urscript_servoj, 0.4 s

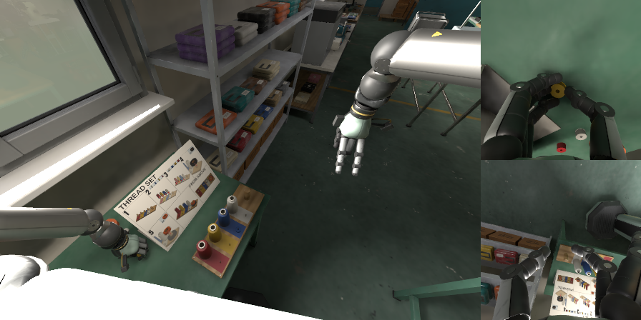R joints 120 32 -123 85 -74 25 -40, 607 -247 1222, 3 0 -100, -100 0 -3, 34, tips 0 -27 145, 23 103 129, 0 25 147, -23 102 130. L joints 56 78 -119 101 -29 -16 45, 260 479 818, 0 0 -100, -50 87 0, 19, tips 0 14 143, 23 -7 143, 0 -22 147, -23 -8 143. Torso joints 923. Base. Camera 132 14 1648, 65 11 -75, 16 -99 0
servoj([2.0866, 0.5510, -2.1537, 1.4893, -1.2946, 0.4300, -0.6945]) # right
rq_move(187) # right
set_thumb([0.000, -0.027, 0.145]) # right
set_index([0.023, 0.103, 0.129]) # right
set_middle([0.000, 0.025, 0.147]) # right
set_ring([-0.023, 0.102, 0.130]) # right
servoj([0.9830, 1.3683, -2.0772, 1.7589, -0.5043, -0.2762, 0.7811]) # left
rq_move(217) # left
set_thumb([0.000, 0.014, 0.143]) # left
set_index([0.023, -0.007, 0.143]) # left
set_middle([0.000, -0.022, 0.147]) # left
set_ring([-0.023, -0.008, 0.143]) # left
set_torso([0.923])
set_base([0.000, 0.000, 0.0000])

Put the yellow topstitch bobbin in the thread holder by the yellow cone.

servoj([2.0876, 0.5528, -2.1532, 1.4923, -1.2948, 0.4291, -0.6934]) # right
set_index([0.023, 0.103, 0.128]) # right
set_ring([-0.023, 0.103, 0.129]) # right
servoj([1.0136, 1.4355, -2.0555, 1.8454, -0.5651, -0.3122, 0.7735]) # left
rq_move(247) # left
set_thumb([0.000, 0.002, 0.138]) # left
set_index([0.023, -0.006, 0.143]) # left
set_middle([0.000, -0.002, 0.141]) # left
set_ring([-0.023, -0.007, 0.143]) # left
set_base([0.000, 0.000, -0.0003])
